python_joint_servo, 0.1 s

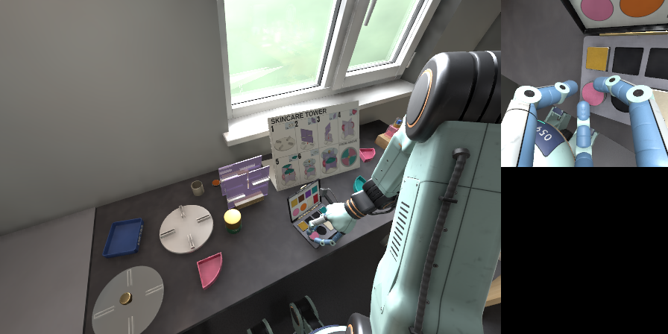R joints 49 24 130 51 50 15, 255 -149 36, 19 52 -84, -28 -79 -55, 26, tips 0 -18 145, 20 9 147, -20 10 147. Torso joints 166. Base. Camera 54 176 669, 64 -29 -71, -41 -91 0
arm.servo_j([0.850, 0.420, 2.275, 0.890, 0.879, 0.269])
arm.gripper.move(0.026)
arm.move_thumb(0.000, -0.018, 0.145)
arm.move_index(0.020, 0.009, 0.147)
arm.move_middle(-0.020, 0.010, 0.147)
torso.move(0.166)
base.move(0.000, 0.000, 0.000)

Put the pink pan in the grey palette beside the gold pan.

arm.servo_j([0.849, 0.429, 2.273, 0.895, 0.875, 0.262])
arm.gripper.move(0.011)
arm.move_index(0.014, 0.009, 0.145)
arm.move_middle(-0.015, 0.009, 0.145)
